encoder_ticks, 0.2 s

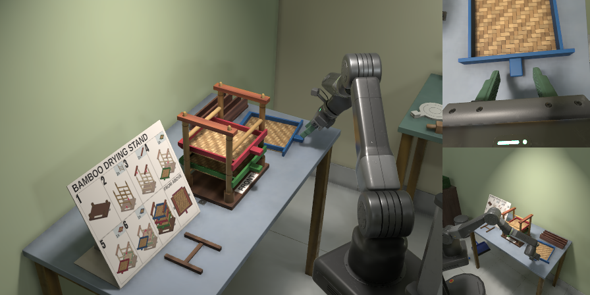R joints 29 67 49 42 54 -87, 721 -291 57, 49 34 -80, 57 -82 0, 55. Torso joints 491. Base. Camera -670 927 1253, 70 -42 -57, -52 -85 -1
2382,2814,2607,2522,2659,1063,55,491,0,0,2048

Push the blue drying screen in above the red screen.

2378,2824,2601,2523,2653,1063,55,491,0,0,2048
